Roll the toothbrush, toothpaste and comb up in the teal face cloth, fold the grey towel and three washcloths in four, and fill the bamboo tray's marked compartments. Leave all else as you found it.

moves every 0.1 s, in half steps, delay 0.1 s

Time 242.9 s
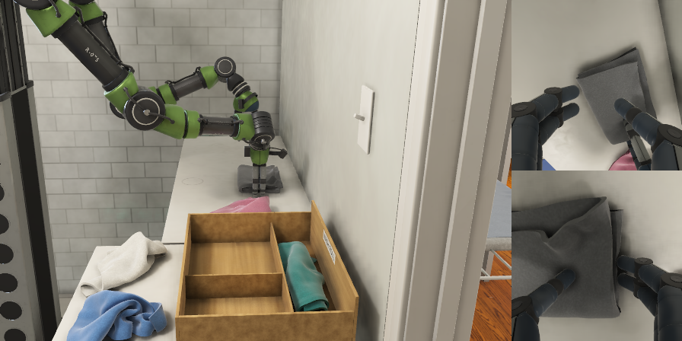C519 R504645638499599514502514401047t500467646i512531647m488531647e428571579 L495617683507600497590493456040t500529645i512472647m488472647e394586673

R496502507t500505500i500495500m500495500
R496502507t500505500i500495500m500495500
R497504506t500505500i500495500m500495500
R497504506500500500500t500505500i500495500m500495500
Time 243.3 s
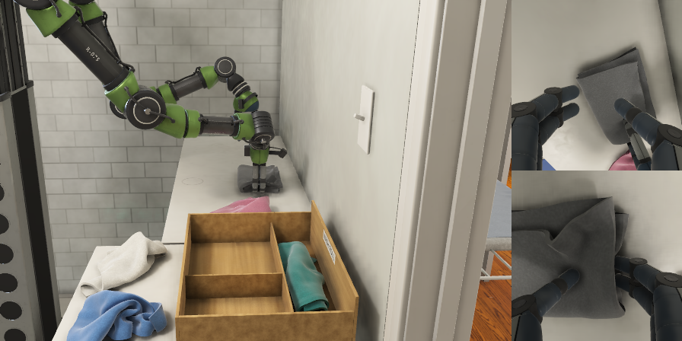C519 R504645640499599514502514401036t500472645i512525647m488525647e428571580 L495617683507600497590493456040t500529645i512472647m488472647e394586673

R497502506t500505500i500495500m500495500
R497504506t500504500i500495500m500495500
R497504506t500504500i500495500m500495500
R497504506t500504500i500495500m500495500
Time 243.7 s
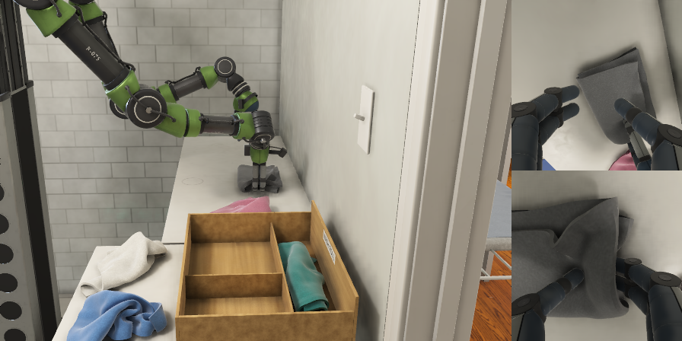C519 R504645641499599514502514401026t500477645i512520647m488520647e429570581 L495617683507600497590493456040t500529645i512472647m488472647e394586673

R497504506t500504500i500495500m500495500
R497504506t500504501i500495500m500495500
R497502506i500495500m500495500
R497504506t500504501i500494500m500494500
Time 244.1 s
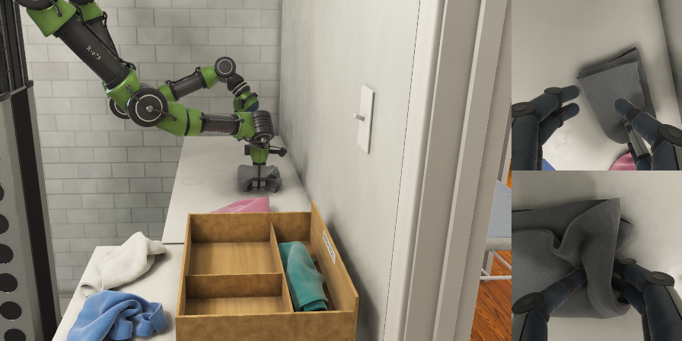C519 R504645642499599514502514401017t500481645i512515647m488515647e429569581 L495617683507600497590493456040t500529645i512472647m488472647e394586673

R496504507t500505500i500494499m500494499
R496504507t500505500i500493499m500493499
R496504507t500500499i500493499m500493499
Rt500507497i500493497m500493497
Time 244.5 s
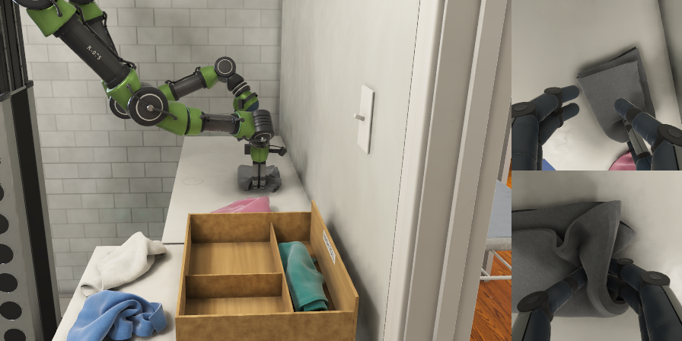C519 R504644644499599514502514401012t500484646i512513648m488513648e429569582 L495617683507600497590493456040t500529645i512472647m488472647e394586673

R497502503t500520491i500483492m500483492
R496502502t500531483i500476487m500476487
Rt500532482i500475487m500475487
hold
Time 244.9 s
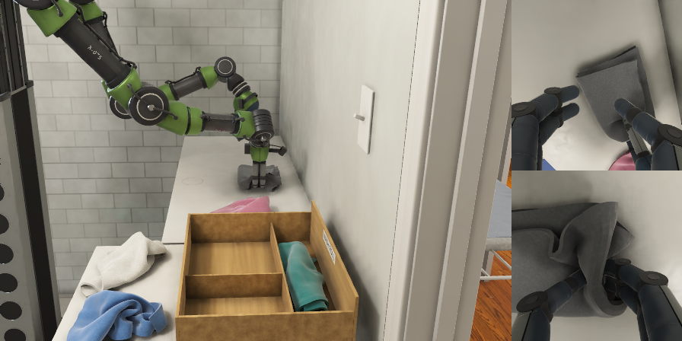C519 R504644644499599514502514401007t500486644i512510646m488510646e430569582 L495617683507600497590493456040t500529645i512472647m488472647e394586673

hold
L499498499
R497494497e504488501 L499488499e503490500
R497478497e504472501 L499474499e503474500
R497458497e501456501 L499454499e503458500
R499440499e500448500 L499440499e504448501
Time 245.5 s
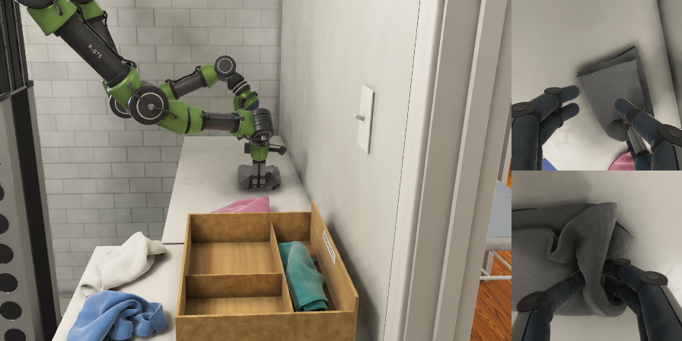C519 R504643644499599514502514401006t500486644i512509646m488509646e429568582 L495615683507600497590493456040t500529645i512472647m488472647e394585673

R497436500e500446500 L497438497e504446501
R496438499e501446501 L497440497e504446501
R497442497e503446500 L497442497e504446501
R499446499e504444501 L499446499e504446501
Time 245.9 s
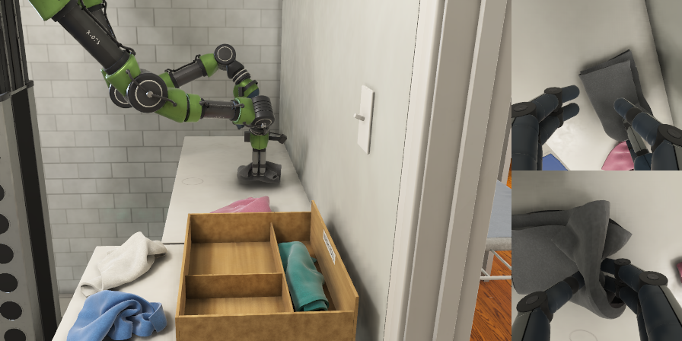C519 R504634644499599514502514401006t500486644i512509646m488509646e429559582 L495605683507600497590493456040t500529645i512472647m488472647e394576673

R500448497e504444501 L499448499e504446501
R499448499e504444501 L499448499e503448500
R499450499e504444501 L499452499e501448501
R499462499e507444504 L497464497e500452500
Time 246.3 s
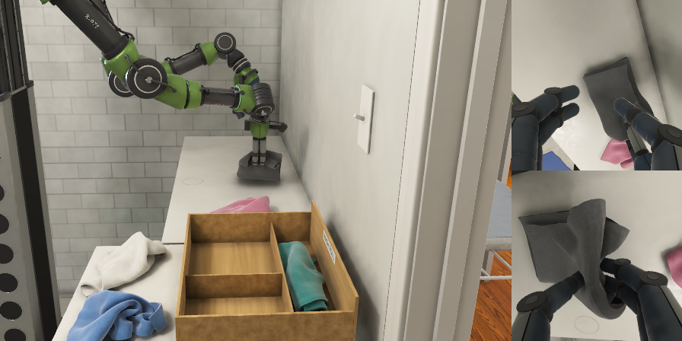C519 R504625644499599514502514401006t500486644i512509646m488509646e429550582 L495596683507600497590493456040t500529645i512472647m488472647e395567673

Re507462504 L497480497e500468500
hold
hold
R499496499
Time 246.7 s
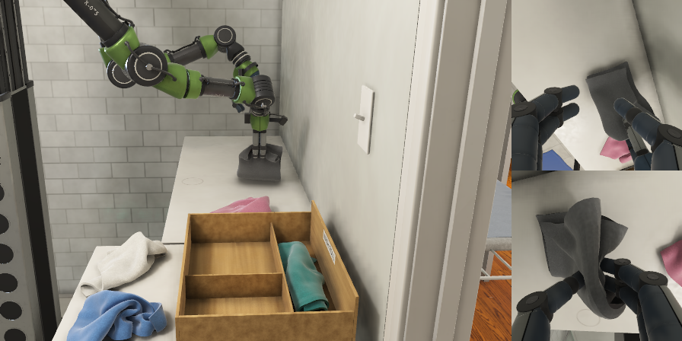C519 R504620644499599514502514401006t500486644i512509646m488509646e430544583 L495592683507600497590493456040t500529645i512472647m488472647e394561673

hold
hold
hold
hold
hold
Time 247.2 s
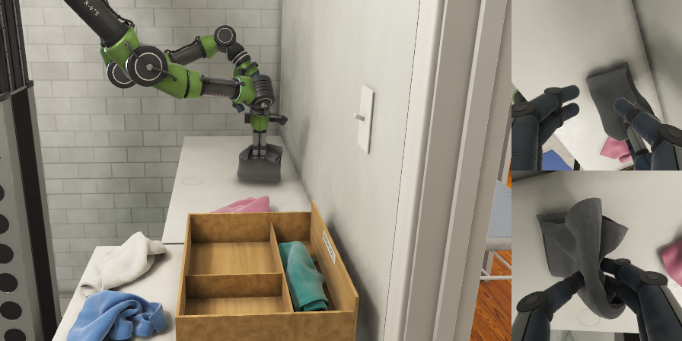C519 R504620644499599514502514401006t500486644i512509646m488509646e430544583 L495592683507600497590493456040t500529645i512472647m488472647e394561673

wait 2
R490478493500506500500
R484456488500510500500
R474438481501516499500
R472430477501518499500
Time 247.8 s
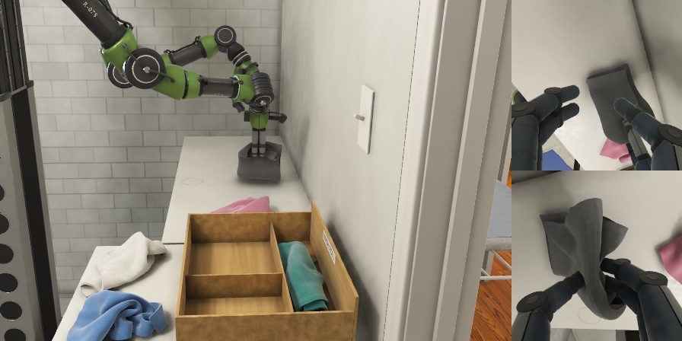C519 R503617644500599513500513401006t500486644i512509646m488509646e427546581 L495592683507600497590493456040t500529645i512472647m488472647e394561673

R470426470500518500500
R473422465500518500500
R473420459500518500500
R474418452500518500500
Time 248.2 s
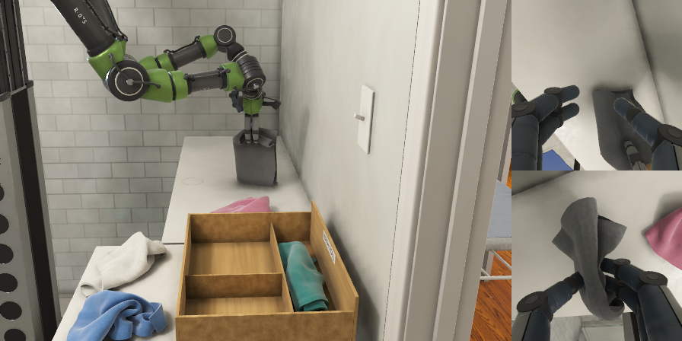C519 R499605639502599514490514402006t500486644i512509646m488509646e418553577 L495592683507600497590493456040t500529645i512472647m488472647e394561673

R473414440499518499500
R475410429500518497500
R477410415500520497500
R478416405500518497500
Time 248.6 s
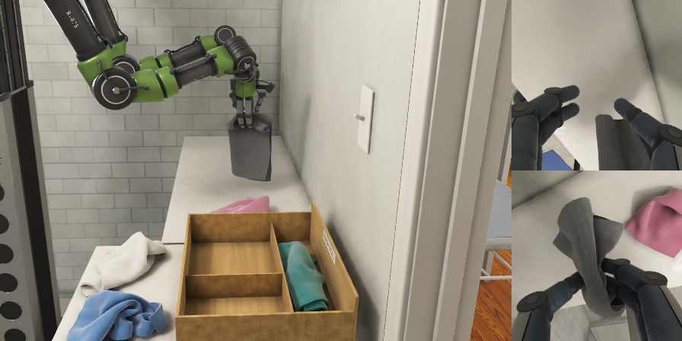C519 R495591630504599513479514403006t500486644i512509646m488509646e411557572 L495592683507600497590493456040t500529645i512472647m488472647e394561673

R481430396499516499500
R481448391497512497500
R483466388
R483480382499506499500
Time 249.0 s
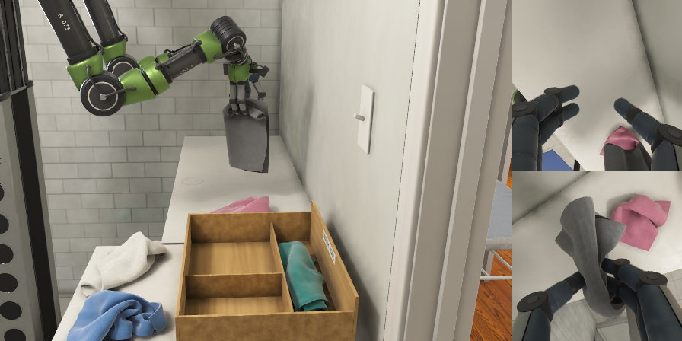C519 R492578613508599513471515405006t500486644i512509646m488509646e406560566 L495592683507600497590493456040t500529645i512472647m488472647e394561673

R486486379499506499500
R485490373
R488492370499504499500 L497498500
R488494367499504499500
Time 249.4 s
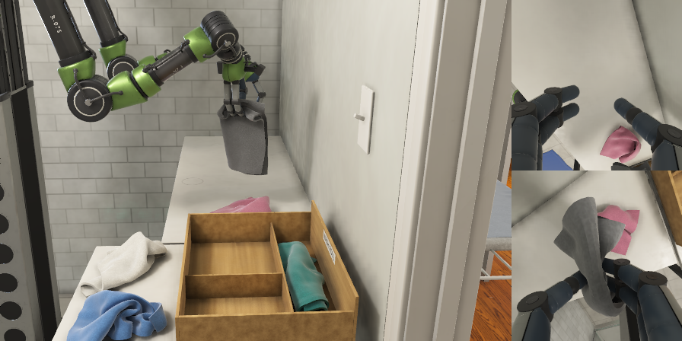C519 R490575593509599512468515406006t500486644i512509646m488509646e402561560 L495592683507600497590493456040t500529645i512472647m488472647e394561673

R489494369
R490494372499502499500
R491496379499502499500
R493498383497502497500
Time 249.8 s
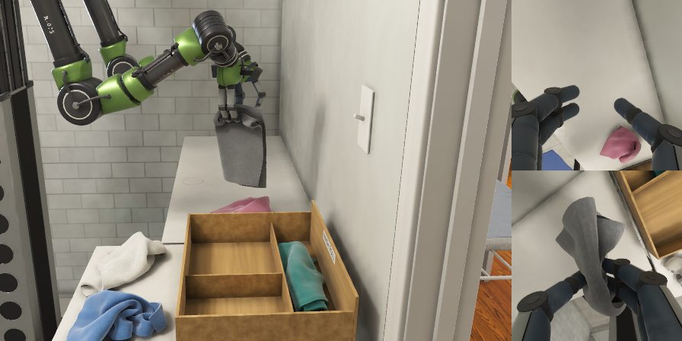C519 R488574570511599512467515407005t500486644i512509646m488509646e400562554 L495592683507600497590493456040t500529645i512472647m488472647e394561673

R493504388497500497500
R492510396497496497500
R494516403497492497500
R496522410499490499500
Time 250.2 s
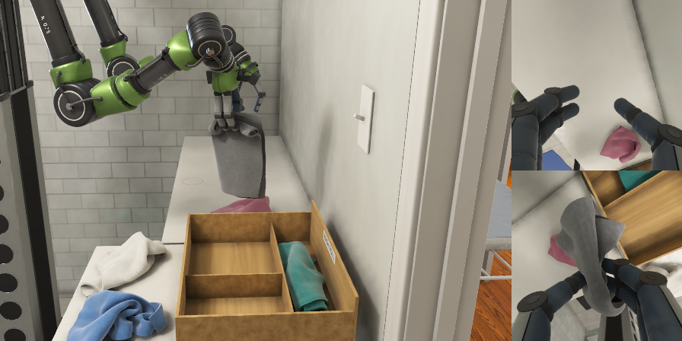C519 R487575551512599511468514406005t500486644i512509646m488509646e401561549 L495592683507600497590493456040t500529645i512472647m488472647e394561673

R496526415499488499500
R498528422500488497500
R497526429498488496500
R497524441500490497500
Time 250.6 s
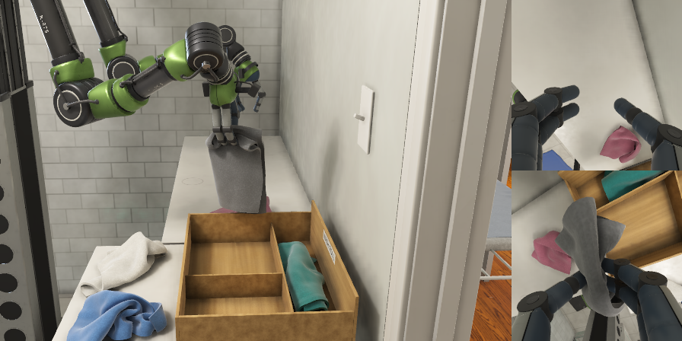C519 R487579536513599511475514404006t500486644i512509646m488509646e403560545 L495592683507600497590493456040t500529645i512472647m488472647e394561673

R497516462499492499500
hold
R497500494
hold
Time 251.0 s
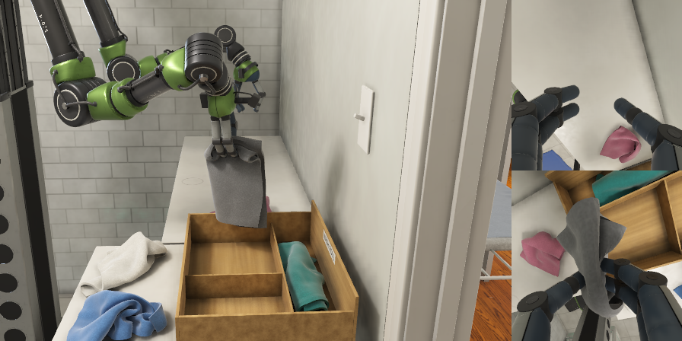C519 R487583528513598512480514403006t500486644i512509646m488509646e404560542 L495592682507600497590493456040t500529645i512472647m488472647e394561673

hold
hold
hold
R499498501
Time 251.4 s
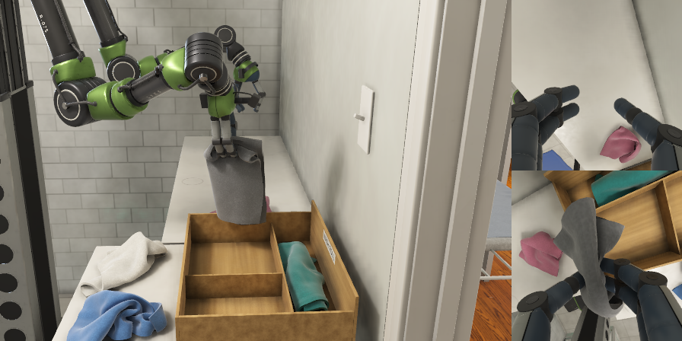C519 R487583528513598512480514403005t500486644i512509646m488509646e404560542 L495592683507600497590493456040t500529645i512472647m488472647e394561673

hold
R497498503
hold
hold
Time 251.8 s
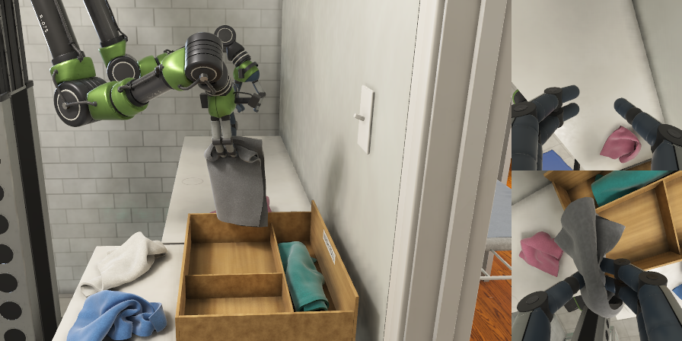C519 R487583528513598511480514403006t500486644i512509646m488509646e404560542 L495592683507600497590493456040t500529645i512472647m488472647e394561673

hold
hold
hold
hold
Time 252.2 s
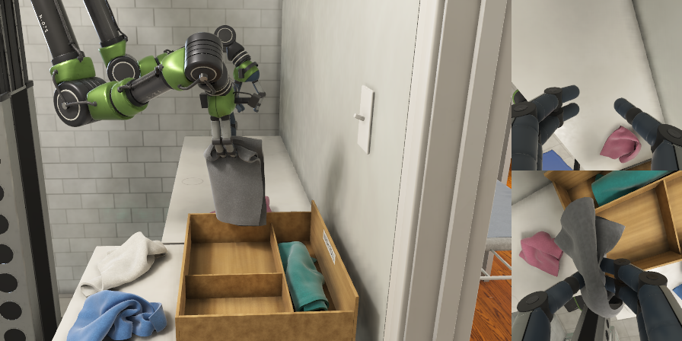C519 R487583528513598511480514403006t500486644i512509646m488509646e404560542 L495592683507600497590493456040t500529645i512472647m488472647e394561673

hold
hold
hold
hold
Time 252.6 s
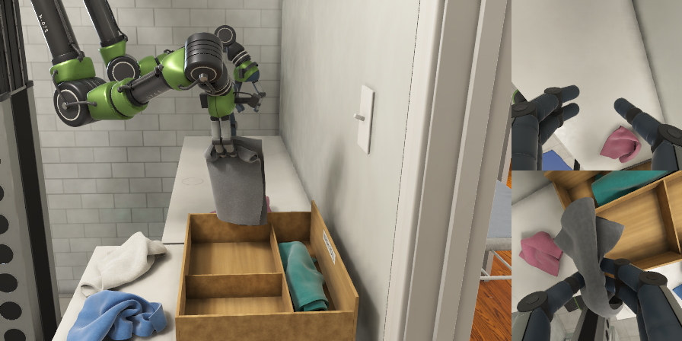C519 R487583528513598512480514403005t500486644i512509646m488509646e404560542 L495592683507600497590493456040t500529645i512472647m488472647e394561673

hold
hold
hold
hold
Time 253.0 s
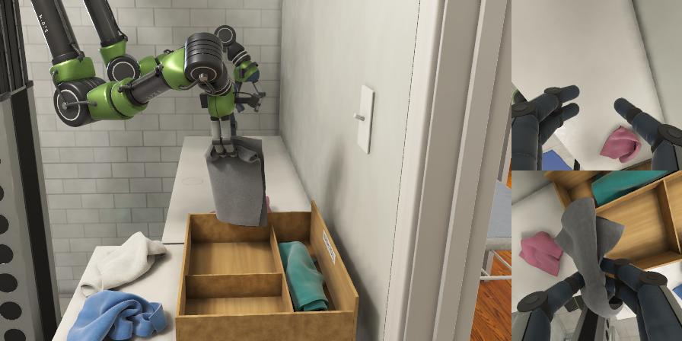C519 R487583528513598511480514403006t500486644i512509646m488509646e404560542 L495592683507600497590493456040t500529645i512472647m488472647e394561673

hold
hold
hold
hold
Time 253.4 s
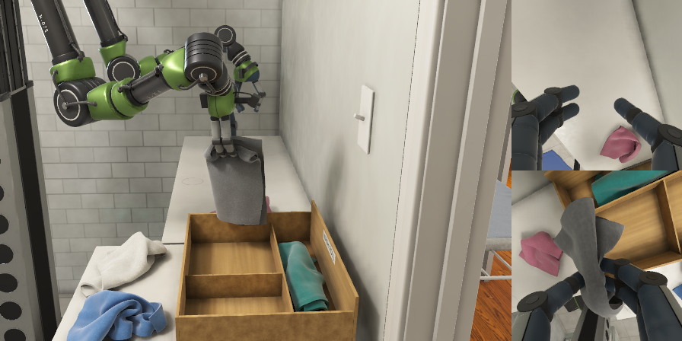C519 R487583528513598511480514403006t500486644i512509646m488509646e404560542 L495592683507600497590493456040t500529645i512472647m488472647e394561673

hold
hold
hold
hold
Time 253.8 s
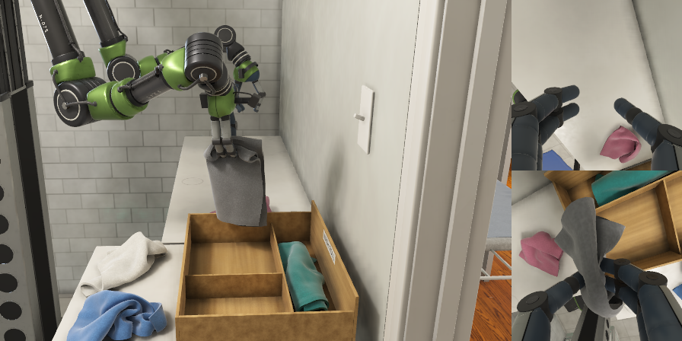C519 R487583528513598511480514403006t500486644i512509646m488509646e404560542 L495592683507600497590493456040t500529645i512472647m488472647e394561673

hold
hold
hold
hold
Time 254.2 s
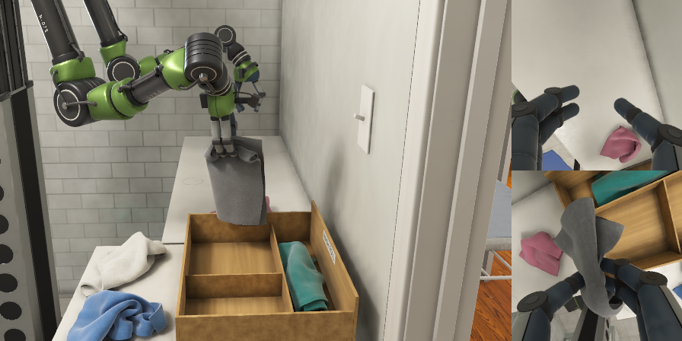C519 R487583528513598511480514403006t500486644i512509646m488509646e404560542 L495592683507600497590493456040t500529645i512472647m488472647e394561673

hold
hold
hold
hold
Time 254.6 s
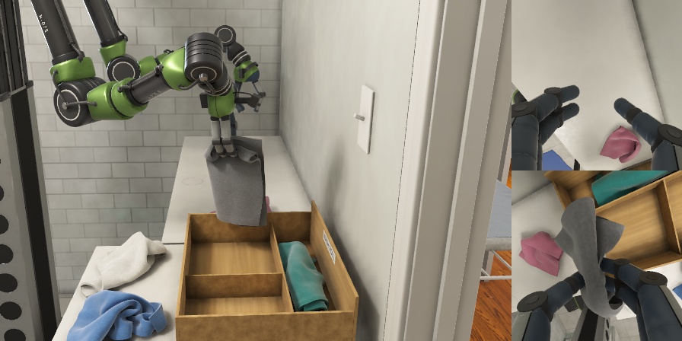C519 R487583528513598511480514403006t500486644i512509646m488509646e404560542 L495592683507600497590493456040t500529645i512472647m488472647e394561673

R493514502
R489530501500498500500
R484546499501496501500
R484556499500492503500
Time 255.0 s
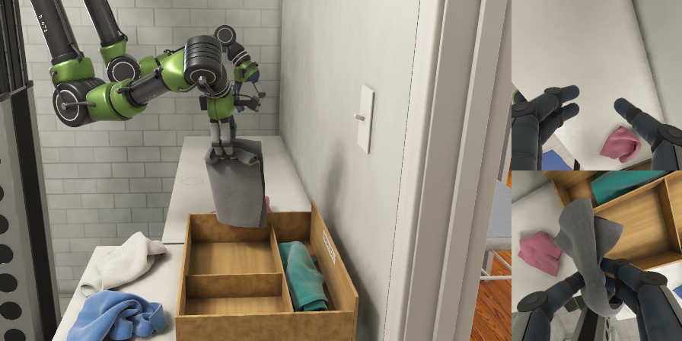C519 R486585528513598512480514403005t500486644i512509646m488509646e403560542 L495592683507600497590493456040t500529645i512472647m488472647e394561673

R486566498500488503500
R490572496500484503500
R493576493500480503500
R497580489500480503500
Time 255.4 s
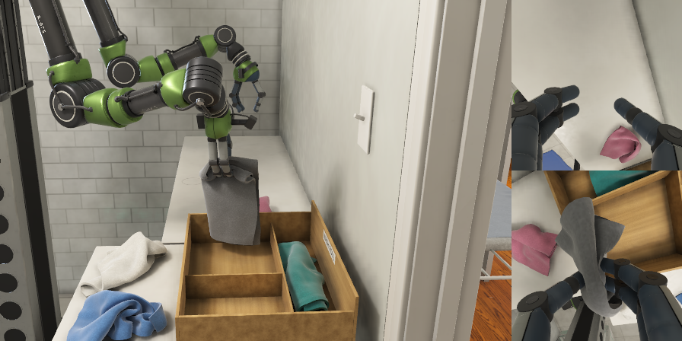C519 R484596528511599513486514402005t500486644i512509646m488509646e401561543 L495592683507600497590493456040t500529645i512472647m488472647e394561673

R500582479500480506500
R503582467500484506500
R506578457500486506500
R506576452500488506500
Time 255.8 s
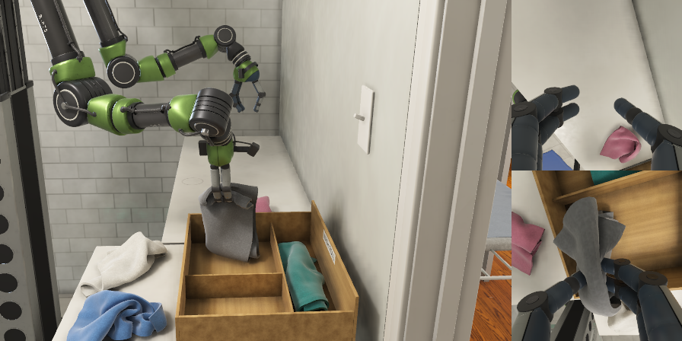C519 R485610524506599514496514401005t500486644i512509646m488508646e405559541 L495592683507600497590493456040t500529645i512472647m488472647e394561673

R509570449500490506500
R509566446499492504500
R509562446499492504500
R509558449
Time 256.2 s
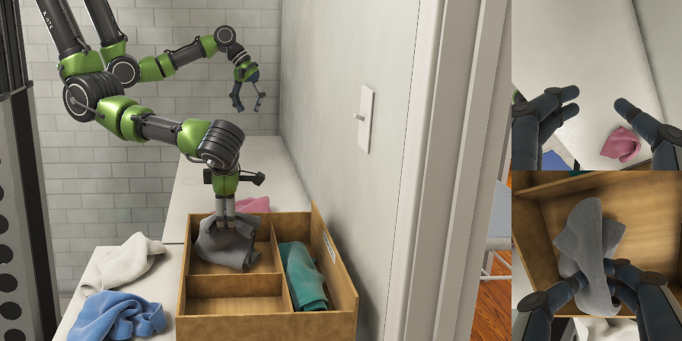C519 R486623516502599515501515401005t500486644i512509646m488508646e413555534 L495592683507600497590493456040t500529645i512472647m488472647e394561673

R508554453499494501500
R505548456
R505542459
R504534466
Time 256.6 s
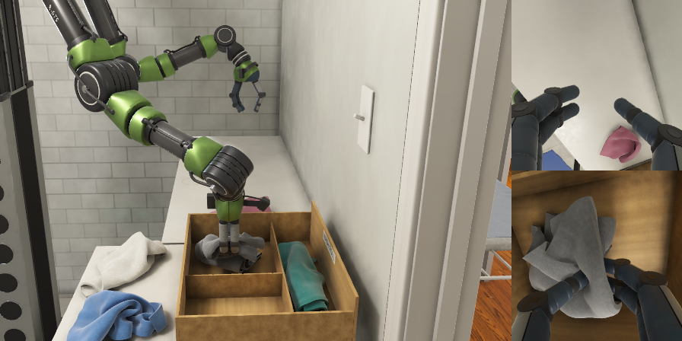C519 R488634507500599515504515401005t500486644i512509646m488508646e423546525 L495592682507600497590493456040t500529645i512472647m488472647e394561673

R500520479499498499500
hold
hold
hold
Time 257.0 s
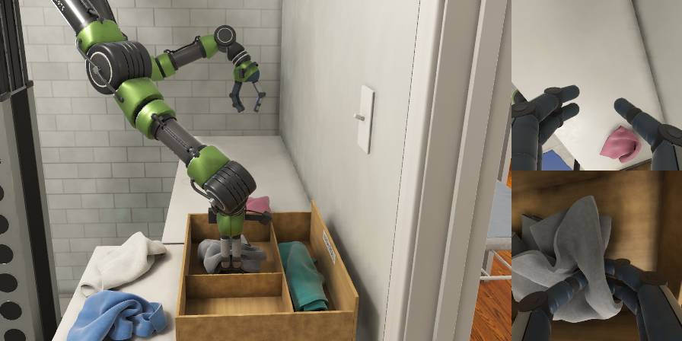C519 R489638502500599515505515401005t500486644i512509646m488508646e431536518 L495592682507600497590493456040t500529645i512472647m488472647e394561673

hold
hold
hold
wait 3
R495484512
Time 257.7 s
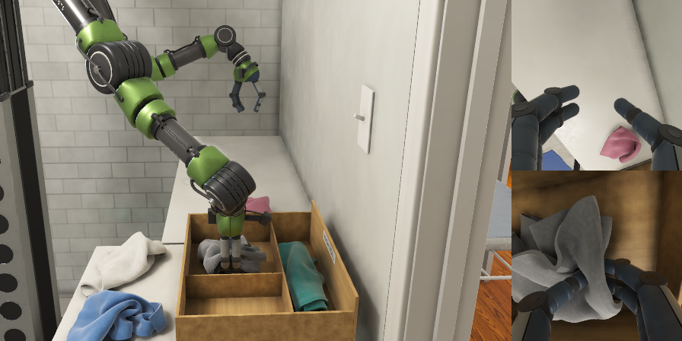C519 R489638502500599514505514401005t500486644i512509646m488509646e431536518 L495592682507600497590493456040t500529645i512472647m488472647e394561673

R492468520499500501500
R489452530
R486438536499502501500
R486430542500504500500
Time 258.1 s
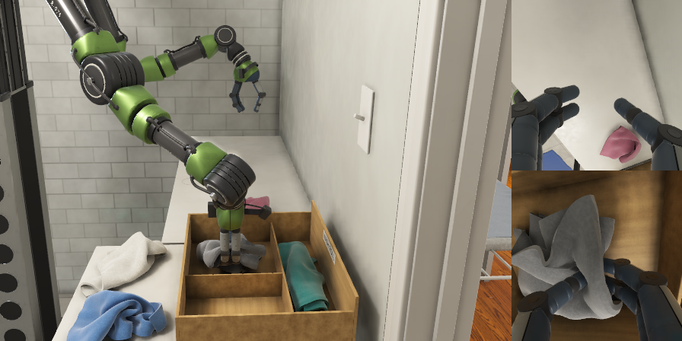C519 R488635504499599514504514401005t500486644i512509646m488508646e425544523 L495592682507600497590493456040t500529645i512472647m488472647e394561673

R488422543501506499500
R489416544501508496500
R488410543501510493500
R488404546500514492500
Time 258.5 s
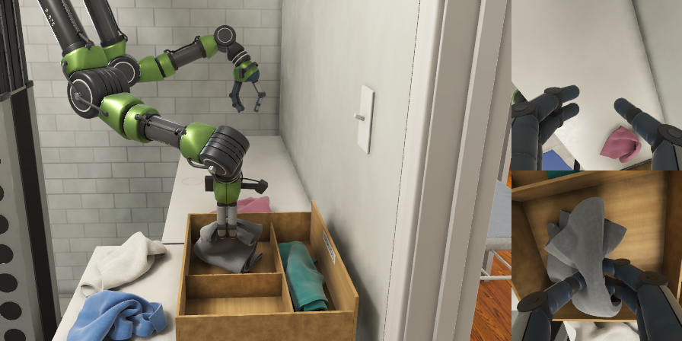C519 R487622511501599514501514401005t500486644i512509646m488509646e415553532 L495592683507600497590493456040t500529645i512472647m488472647e394561673

R488400549501516490500
R490394550500518492500
R492388547501520493500
R494382546500524494500
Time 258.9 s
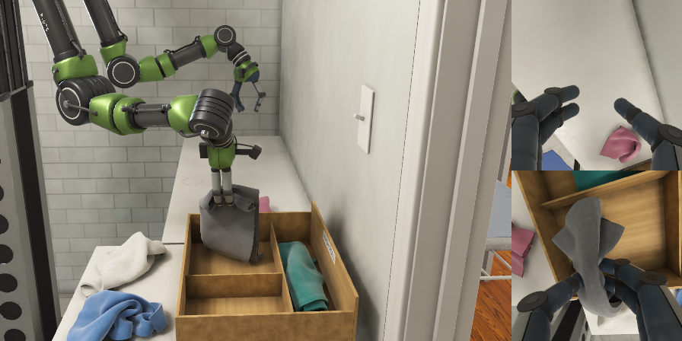C519 R485606519507599513493513401005t500486644i512509646m488509646e406558538 L495592683507600497590493456040t500529645i512472647m488472647e394561673

R495382544501526496500
R494394548501522496500
R493410553501516496500
R493432567501510499500
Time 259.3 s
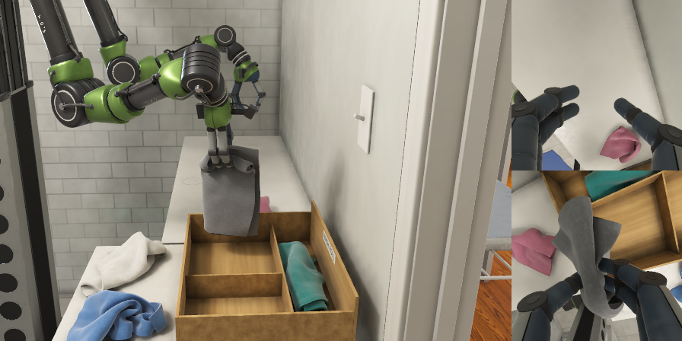C519 R485586526512599511480513403005t500486644i512508646m488509646e402560542 L495592683507600497590493456040t500529645i512472647m488472647e394561673

R495448580503504503500
R499464591503500506500
R499476594502496507500
R497492589502494507500
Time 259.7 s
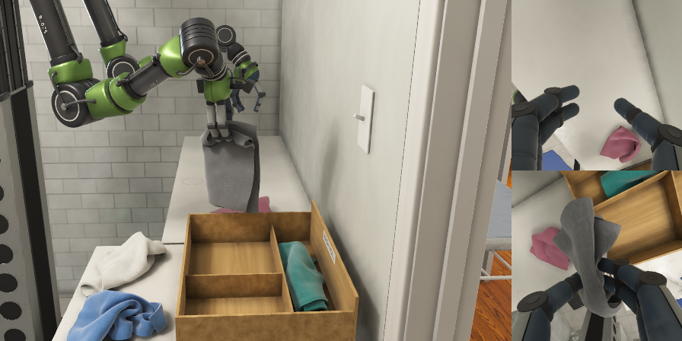C519 R484576539512599511476514404005t500486644i512508646m488509646e402561546 L495592683507600497590493456040t500529645i512472647m488472647e394561673

R494506581503490506500
R492518568503488506500
R493524558502486504500
R496520540502490504500
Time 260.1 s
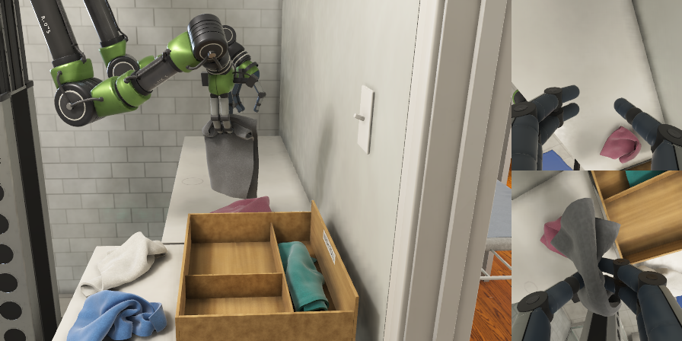C519 R484576553507599512481513403005t500486644i512508646m488509646e401561550 L495592683507600497590493456040t500529645i512472647m488472647e394561673

R497510521501494501500
hold
hold
hold
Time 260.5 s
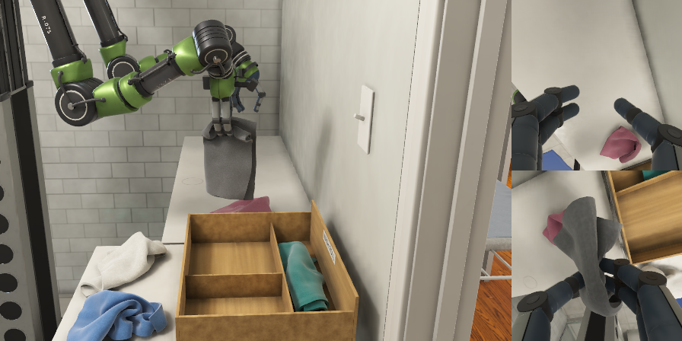C519 R483579558505599513486513402005t500486644i512508646m488509646e401562551 L495592683507600497590493456040t500529645i512472647m488472647e394561673

hold
hold
R499500499
hold
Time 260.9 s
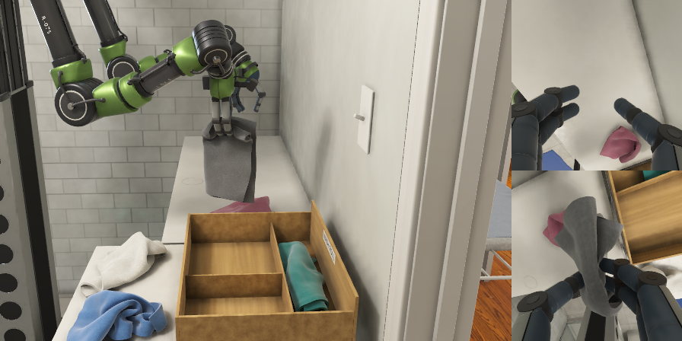C519 R483579558505599513486514402005t500486644i512508646m488509646e401562551 L495592683507600497590493456040t500529645i512472647m488472647e394561673

hold
R499498499
hold
hold
